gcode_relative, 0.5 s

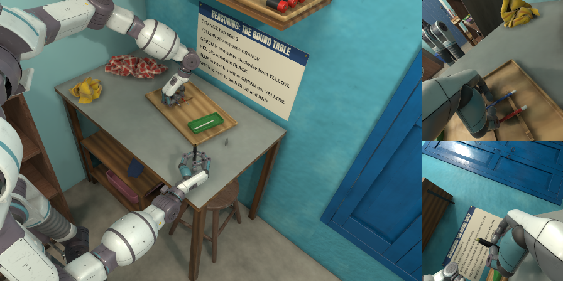R 570 193 105, 13 96 25, 99 -14 2, 0, tips 24 43 134, 27 68 136, 8 56 79. L 547 617 10, 20 10 -97, 87 44 22, 5, tips 24 -40 133, 27 -76 135, 9 -54 93. Base. Camera 368 -681 1110, 20 67 -72, 98 -20 8

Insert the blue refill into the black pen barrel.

T2 G91 G1 X1.1 Y0.2 Z1.5 A0.0 B0.0 C0.0 S0.0
T2 M100 (thumb) 0.1 -5.4 0.0
T2 M100 (index) 1.3 7.9 0.0
